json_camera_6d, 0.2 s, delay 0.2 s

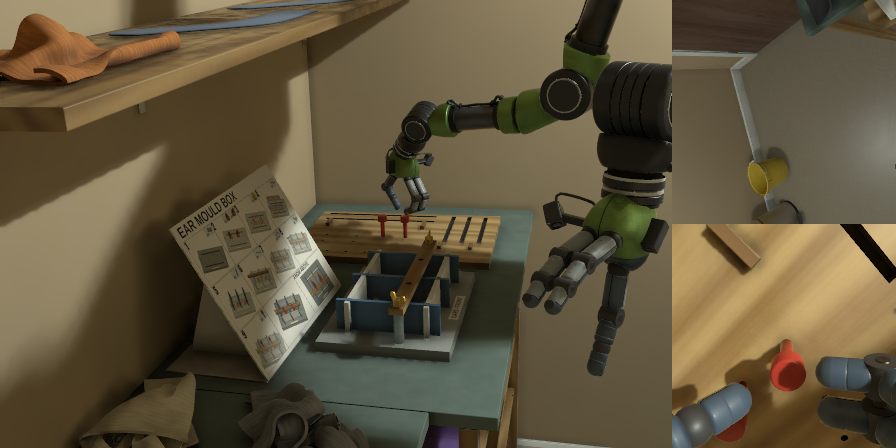R 162 -30 2000, 5 95 31, 58 22 -79, 32, tips 0 -25 130, 12 24 130, -12 24 131. L 229 103 814, -48 84 -25, 53 51 68, 126, tips 0 75 145, 12 -74 147, -12 -74 147. Base. Camera 690, -5 -95 -31
{"right": {"position": [0.162, -0.030, 2.000], "rotation": [0.816, -0.220, 0.535, 0.576, 0.224, -0.786], "gripper": 0.032, "thumb": [0.000, -0.025, 0.130], "index": [0.012, 0.024, 0.130], "middle": [-0.012, 0.024, 0.131]}, "left": {"position": [0.229, 0.103, 0.814], "rotation": [-0.697, -0.192, 0.691, 0.531, 0.510, 0.677], "gripper": 0.126, "thumb": [0.000, 0.075, 0.145], "index": [0.012, -0.074, 0.147], "middle": [-0.012, -0.074, 0.147]}, "base": [0.000, 0.000, 0.000]}

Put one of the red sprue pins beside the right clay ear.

{"right": {"position": [0.163, -0.020, 2.002], "rotation": [0.816, -0.224, 0.533, 0.576, 0.231, -0.784], "gripper": 0.032, "thumb": [0.000, -0.026, 0.130], "index": [0.012, 0.024, 0.131], "middle": [-0.012, 0.024, 0.130]}, "left": {"position": [0.229, 0.103, 0.814], "rotation": [-0.697, -0.193, 0.691, 0.531, 0.509, 0.678], "gripper": 0.126, "thumb": [0.000, 0.075, 0.145], "index": [0.012, -0.074, 0.147], "middle": [-0.012, -0.074, 0.147]}, "base": [0.000, 0.000, 0.000]}
